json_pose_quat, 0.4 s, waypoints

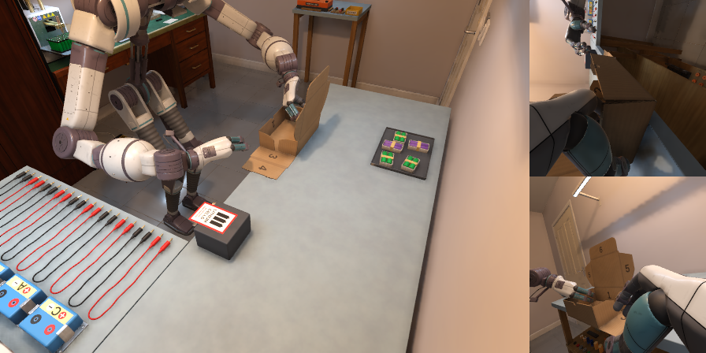R 587 -252 913, -3 84 -54, 86 29 42, 45, tips 21 25 153, 30 91 155, 6 90 154. L 725 104 879, 77 -1 -64, 2 100 2, 36, tips 21 -29 153, 30 -89 154, 6 -80 154. Base. Camera 1125 -1015 1582, -36 66 -66, 88 47 -1
{"right": {"position": [0.587, -0.252, 0.913], "rotation": [0.248, -0.429, -0.765, -0.411], "gripper": 0.045, "thumb": [0.021, 0.025, 0.153], "index": [0.030, 0.091, 0.155], "middle": [0.006, 0.090, 0.154]}, "left": {"position": [0.725, 0.104, 0.879], "rotation": [0.423, 0.013, 0.906, 0.003], "gripper": 0.036, "thumb": [0.021, -0.029, 0.153], "index": [0.030, -0.089, 0.154], "middle": [0.006, -0.080, 0.154]}, "base": [0.000, 0.000, 0.000]}

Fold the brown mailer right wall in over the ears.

{"right": {"position": [0.564, -0.266, 0.886], "rotation": [0.156, -0.351, -0.829, -0.406], "thumb": [0.021, 0.024, 0.154]}, "left": {"position": [0.724, 0.100, 0.878], "rotation": [0.377, 0.010, 0.926, -0.002], "gripper": 0.072, "thumb": [0.021, -0.011, 0.153], "index": [0.030, -0.109, 0.154], "middle": [0.006, -0.103, 0.154]}}
